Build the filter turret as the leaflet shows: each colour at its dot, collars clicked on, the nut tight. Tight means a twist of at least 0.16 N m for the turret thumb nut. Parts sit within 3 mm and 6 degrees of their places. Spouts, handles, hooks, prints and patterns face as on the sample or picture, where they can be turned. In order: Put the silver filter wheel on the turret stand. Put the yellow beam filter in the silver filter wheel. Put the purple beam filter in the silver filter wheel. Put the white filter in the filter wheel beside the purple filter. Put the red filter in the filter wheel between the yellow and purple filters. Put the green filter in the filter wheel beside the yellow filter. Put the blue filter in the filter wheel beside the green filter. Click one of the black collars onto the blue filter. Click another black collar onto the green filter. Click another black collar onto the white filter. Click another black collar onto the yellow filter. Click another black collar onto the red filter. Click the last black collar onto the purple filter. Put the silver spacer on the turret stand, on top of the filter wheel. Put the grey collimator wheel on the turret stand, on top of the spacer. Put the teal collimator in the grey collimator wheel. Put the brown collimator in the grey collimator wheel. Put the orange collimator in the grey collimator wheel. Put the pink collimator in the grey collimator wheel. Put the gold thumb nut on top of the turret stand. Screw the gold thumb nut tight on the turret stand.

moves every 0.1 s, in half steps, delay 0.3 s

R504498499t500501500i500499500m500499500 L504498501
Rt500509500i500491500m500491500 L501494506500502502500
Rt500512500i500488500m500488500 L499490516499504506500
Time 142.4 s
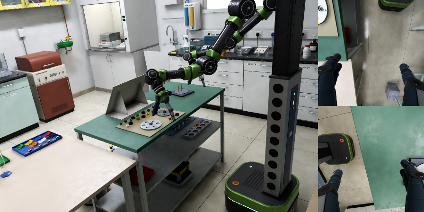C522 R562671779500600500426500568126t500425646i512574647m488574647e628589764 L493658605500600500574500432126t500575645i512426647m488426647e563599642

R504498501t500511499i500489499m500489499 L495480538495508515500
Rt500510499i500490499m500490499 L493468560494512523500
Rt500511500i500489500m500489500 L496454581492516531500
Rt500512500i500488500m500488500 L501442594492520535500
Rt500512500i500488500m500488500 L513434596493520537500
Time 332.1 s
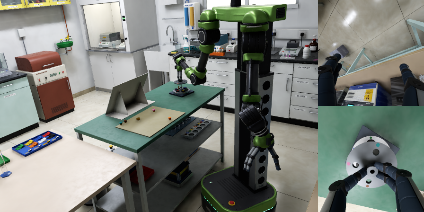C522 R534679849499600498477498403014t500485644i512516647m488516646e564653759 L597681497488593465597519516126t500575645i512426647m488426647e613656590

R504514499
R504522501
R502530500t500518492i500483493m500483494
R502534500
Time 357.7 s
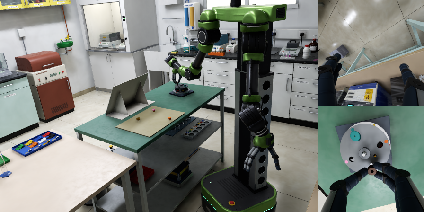C522 R527686854500600500421500439011t500486645i512514646m488514646e554645769 L597681497488593465597519516126t500575645i512426647m488426647e613656590

hold
R502502500
R502508500
R502518498
R502524498t500504499i500496499m500497499
Rt500501500i500499500m500499500
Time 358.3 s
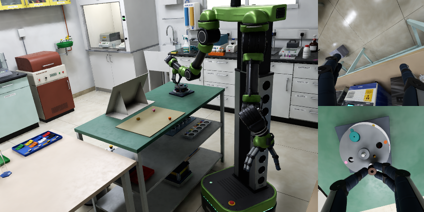C522 R527686854500600500421500439011t500486645i512514646m488514646e554645769 L597681497488593465597519516126t500575645i512426647m488426647e613656590

Rt500499500i500501500m500501500
Rt500498500i500502500m500502500
Rt500498500i500502500m500503500
hold
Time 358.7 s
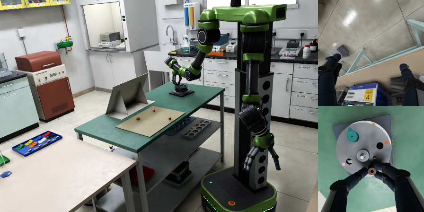C522 R527690854500600500421500439012t500485645i512514647m488514646e555646769 L597681497488593465597519516126t500575645i512426647m488426647e613656590

Rt500499500i500502500m500501500
Rt500498500
hold
R502496500i500501500m500501500 L502496500
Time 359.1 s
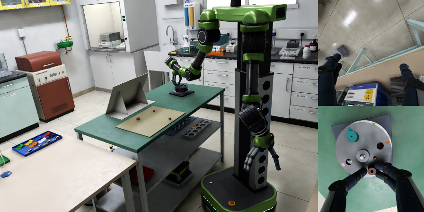C522 R527690854500600500421500439017t500483645i512517647m488517646e555646769 L597681497488593465597519516126t500575645i512426647m488426647e613656590

R502486500e498486502 L502488500e500486500
R502470500e498470502 L502472500e500472500
R502454500e498456502 L502456498e500456500
R502442498e498448502 L502442498e498448498
R502436498e498444502 L502436498e499444496
R502434498e498444502 L502436500e498444498
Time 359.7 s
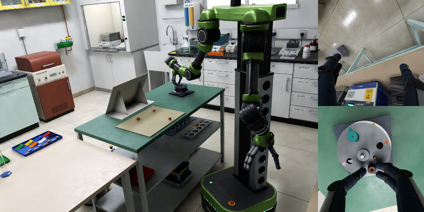C522 R526688854500600500421500439020t500481645i512518647m488518646e555644769 L597679497488593465597519516126t500575645i512426647m488426647e613655590

R502440500e498444502 L502442500e500446500
R502442500e500444502 L502444500e500446500
R502446500e500444500 L502446500e500446500
R502446498e500444500 L504448501e500446500
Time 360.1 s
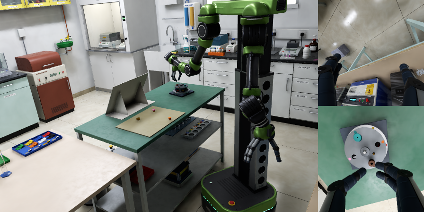C522 R526678854500600500421500439020t500481645i512518647m488518646e555635769 L597669497488593465597519516126t500575645i512426647m488426647e613646590

R502446498e500444500 L504446501e500446500
R502446498e500444500 L502446498e500446500
R502444498e500444500 L502446498e500444500
R502444500e500444500 L502446498e500444500
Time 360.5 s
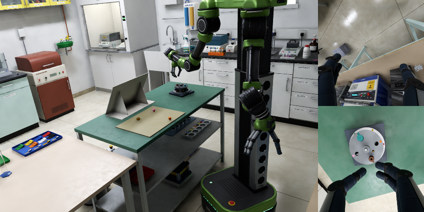C522 R526669854500600500421500439020t500481645i512518647m488518646e555626769 L597660497488593465597519516126t500575645i512426647m488426647e613637590

R504450501e500444500 L502452500e500446502
R504462501e500450500 L502462500e501452504
R504476501 L502478500
hold
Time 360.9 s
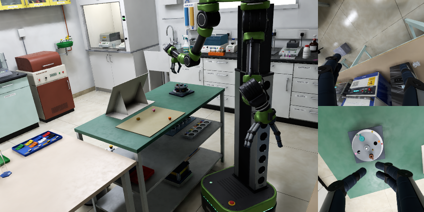C522 R526661854500600500421500439020t500481645i512518647m488518646e555617769 L597652497488593465597519516126t500575645i512426647m488426647e613627590

hold
hold
R499494486
R496492467
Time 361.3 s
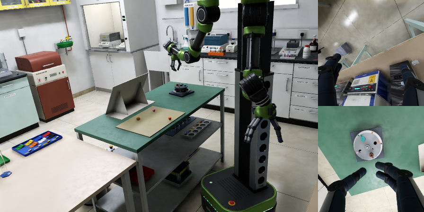C522 R527655854500600500421500439020t500481645i512518647m488518646e555611769 L597646497488593465597519516126t500575645i512426647m488426647e613621590

R492500431
R487512402
R483524379
R481530369
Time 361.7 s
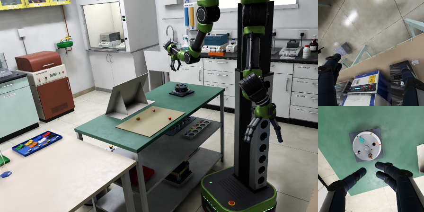C522 R526654851500600500421500439020t500481645i512518647m488518646e555611767 L597646497488593465597519516126t500575645i512426647m488426647e613621590

R480534364498498500500
R480536364498496500500
R479538366498494500500
R481538367498492500500
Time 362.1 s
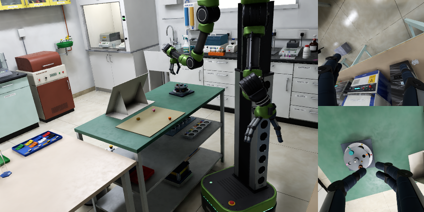C522 R523658831500600501421500439020t500481645i512518647m488518646e558619754 L597646497488593465597519516126t500575645i512426647m488426647e613621590

R479538366498490500500
R480536364498488500500
R480536364500486500500
R479538366500484500500
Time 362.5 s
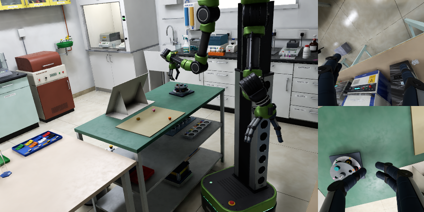C522 R519665809500600501423500436020t500481645i512518647m488518646e564624739 L597646497488593465597519516126t500575645i512426647m488426647e613621590

R481538367498482502500
R481538367498478502500
R479538366498476502500
R479538366498474500500
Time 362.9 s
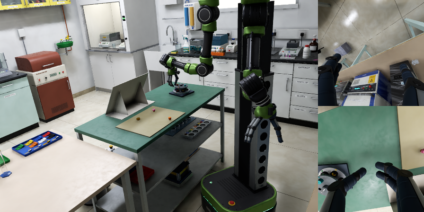C522 R516670789501600501427501431020t500481645i512518647m488518646e573627728 L597646497488593465597519516126t500575645i512426647m488426647e613621590

R479538366498472500500
R479538366498468500500
R478538366498466502500
R478538366498466502500
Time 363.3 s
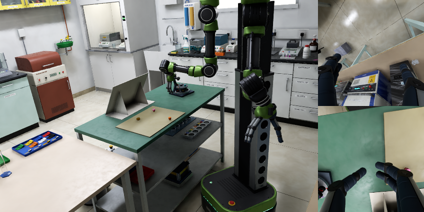C522 R512677766500600501437501422020t500481645i512518647m488518646e581627722 L597646497488593465597519516126t500575645i512426647m488426647e613621590

R478538366498464502500
R479538366498464500500
R478538366498464500500
R477538368496464499500
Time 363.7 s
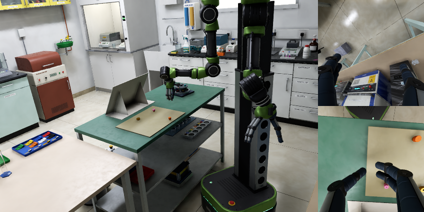C522 R508684741500600501455501411020t500481645i512518647m488518646e586627722 L597646497488593465597519516126t500575645i512426647m488426647e613621590

R477540370496466501500
R480542376496470501500
R485542404498478502500
R489536437498486500500
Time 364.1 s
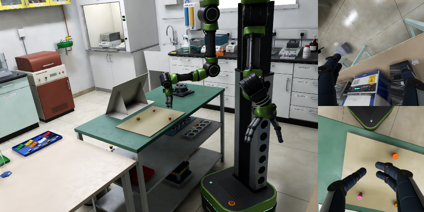C522 R505689721501600501471502404020t500481645i512518647m488518646e583627723 L597646497488593465597519516126t500575645i512426647m488426647e613621590

R494524468
hold
hold
hold
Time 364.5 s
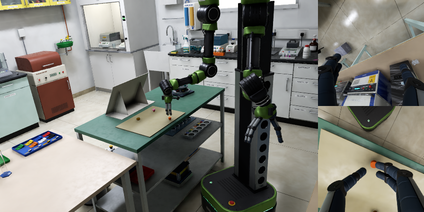C522 R502697703500600501486501401020t500481645i512518647m488518646e577627721 L597646497488593465597519516126t500575645i512426647m488426647e613621590

hold
L502498502
hold
hold
R499500504
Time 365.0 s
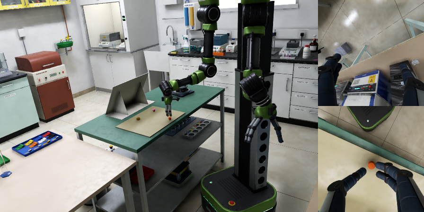C522 R501698702500600500487500401020t500481645i512518647m488518646e576627720 L597646497488593465597519516126t500575645i512426647m488426647e613621590

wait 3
R502514502
R502528502
R504538503
R502536502t500504500i500495500m500497501
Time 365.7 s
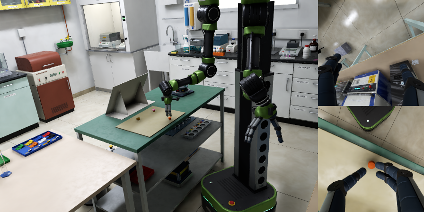C522 R501698703500600500487500401020t500481645i512518647m488518646e576627720 L597646497488593465597519516126t500575645i512426647m488426647e613621590

Rt500505500m500496501
Rm500495500
Rt500502499i500498499m500498499
Rt500505498i500495498m500497498
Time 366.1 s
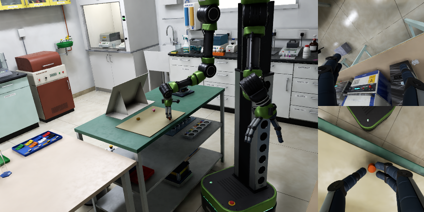C522 R501703703500600500487500401018t500482645i512517647m488518646e575627720 L597646497488593465597519516126t500575645i512426647m488426647e613621590

Rt500508496i500493497m500495497
Rm500495498
Rt500506498i500494498m500496499
hold
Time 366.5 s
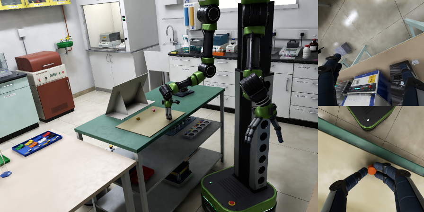C522 R501704703500600500487500401012t500485645i512514647m488514646e575627720 L597646497488593465597519516126t500575645i512426647m488426647e613621590

R503492505
R504480511500502502500
R508470536500512502500
R515466572500526502500
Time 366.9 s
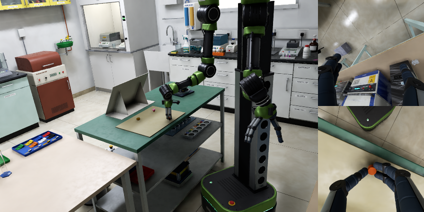C522 R501704703500600500487500401011t500486645i512514646m488514646e575627720 L597646497488593465597519516126t500575645i512426647m488426647e613621590

R522470604500538500500
R527476621500544500500
R526480627500548500500t500507498i500493498
R528482625500550500500t500508497i500492497m500495498
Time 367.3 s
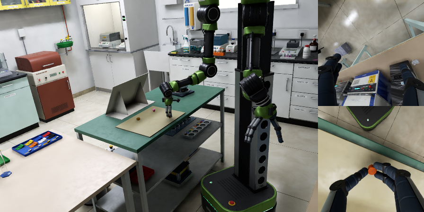C522 R502700707499600500481500402011t500486645i512514646m488514646e578627721 L597646497488593465597519516126t500575645i512426647m488426647e613621590

R526484625500550500500t500509497i500491497m500494498
R527486623500550500500
R525486622502550500500
R524486624502550500500
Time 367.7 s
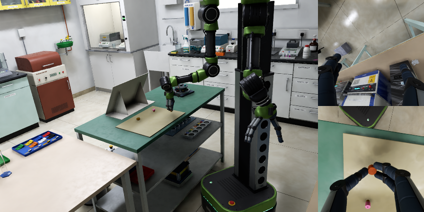C522 R506697727499600499456499410011t500486645i512514646m488514646e583627723 L597646497487593465597519516126t500575645i512426647m488426647e613621590

R524484628504550503500
R525484633504550503500
R526484637504550503500
R525484641504548503500
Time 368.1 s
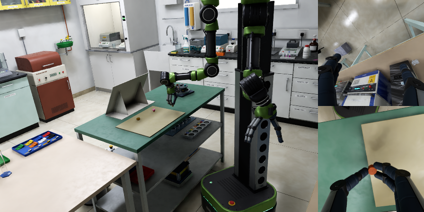C522 R510695747499600499432499427010t500486645i512514647m488514646e583627722 L597646497487593465597519516126t500575645i512426647m488426647e613621590

R527484643504546503500
R529484643502544500500
R531482644502542500500
R531482644502538498500
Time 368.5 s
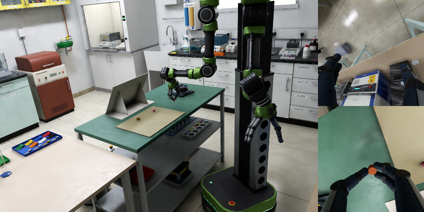C522 R514692769497600501414498449010t500486645i512514647m488514646e578627723 L597646497487593465597519516126t500575645i512426647m488426647e613621590

R531482644502536498500
R531482644500534498500
R533480642498532498500
R535480643496530497500
